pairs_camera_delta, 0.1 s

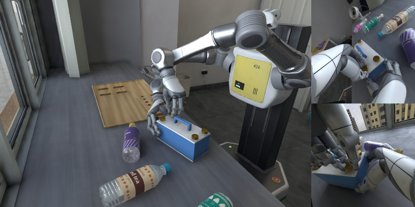R 48 107 890, 53 79 -31, -76 28 -58, 84, tips 10 1 134, 27 104 137, 9 99 136, -11 46 60. L 69 36 874, 0 90 44, -51 -38 77, 19, tips 16 -33 134, 26 -68 136, 7 -68 136, -11 -43 71. Base. Camera 521, 0 -90 -43

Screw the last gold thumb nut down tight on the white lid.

R: position x=+0 y=-1 z=+0 rotation rx=-0.1 ry=-0.2 rz=+0.2 grip=-15 thumb thumb_x=-8 thumb_y=+32 thumb_z=-2 index index_x=+0 index_y=-4 index_z=+1 middle middle_x=-1 middle_y=-21 middle_z=-3 ring ring_x=+0 ring_y=+0 ring_z=+0 | L: position x=+0 y=+0 z=+0 grip=-17 thumb thumb_x=+1 thumb_y=-14 thumb_z=-4 index index_x=-1 index_y=+4 index_z=-2 middle middle_x=+0 middle_y=+7 middle_z=-3 ring ring_x=+0 ring_y=+0 ring_z=-2 | base forward=+0 left=+0 turn_left=+0.0
